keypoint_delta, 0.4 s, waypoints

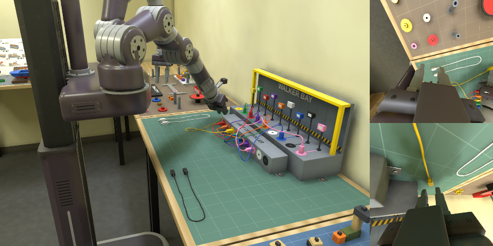R 177 485 1328, 42 75 51, -78 1 63, 22. L -115 356 1424, -6 100 -5, 98 5 -18, 36. Base. Camera 531, 0 38 92, 100 1 0

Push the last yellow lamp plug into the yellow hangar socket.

R500527500500499500500499500 L500500500 B500500500
